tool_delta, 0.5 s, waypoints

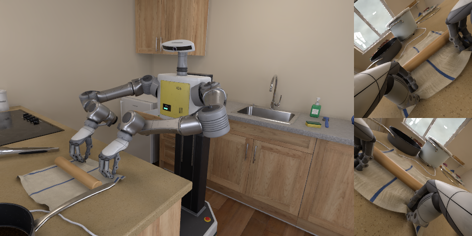R -419 474 886, 0 100 -1, -56 -1 -83, 10, tips 16 36 134, 25 61 135, 6 63 135, -12 59 132. L -258 473 773, 0 100 0, 65 0 76, 12, tips 16 -35 134, 25 -63 135, 7 -62 135, -11 -59 132. Base. Camera 1400, 1 28 96, 100 -4 0

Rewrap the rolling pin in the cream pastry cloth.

R499505504500500500490t501509500i500491499m500491500r500492500 L500496504500500500489t502491500i500509500m500510500r500508499 B500500500
